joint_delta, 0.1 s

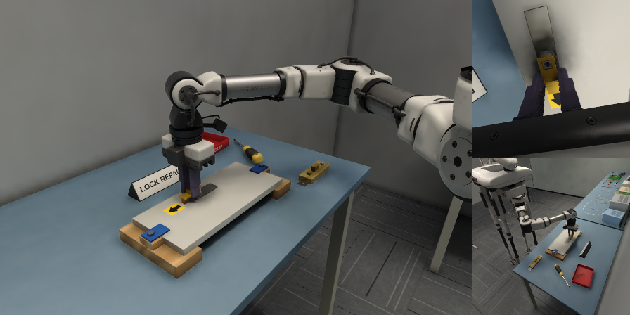R joints 33 92 -89 103 -88 91 -31, 720 161 71, 1 -1 -100, -98 -20 -1, 19. Torso joints 594. Base. Camera 163 506 459, 68 -59 -43, -65 -76 1

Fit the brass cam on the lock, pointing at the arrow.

R500500500500500500495511 B500500500
